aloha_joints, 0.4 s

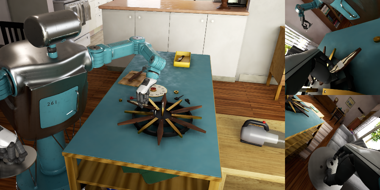R joints 109 86 -61 123 94 -74 13, 519 -342 163, 1 0 -100, 91 42 0, 20, tips 17 22 107, 18 69 108, 6 45 62. L joints 107 93 -86 125 119 -64 -63, 438 317 40, 8 1 -100, -8 100 0, 7, tips 15 -31 123, 15 -63 125, 7 -44 67. Torso joints 54. Base. Camera 1141 -480 655, -59 66 -47, 74 67 1
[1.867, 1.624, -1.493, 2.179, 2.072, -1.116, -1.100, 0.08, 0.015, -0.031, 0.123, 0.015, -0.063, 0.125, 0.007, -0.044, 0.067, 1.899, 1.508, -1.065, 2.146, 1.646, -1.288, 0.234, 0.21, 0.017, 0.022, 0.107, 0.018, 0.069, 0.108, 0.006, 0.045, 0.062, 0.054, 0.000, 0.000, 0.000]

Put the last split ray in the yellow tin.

[1.882, 1.632, -1.466, 2.183, 2.090, -1.139, -1.090, 0.00, 0.017, -0.053, 0.115, 0.019, -0.039, 0.115, 0.007, -0.044, 0.064, 1.900, 1.507, -1.064, 2.145, 1.647, -1.290, 0.234, 0.05, 0.018, 0.033, 0.103, 0.019, 0.056, 0.102, 0.006, 0.044, 0.062, 0.054, 0.000, 0.000, 0.000]
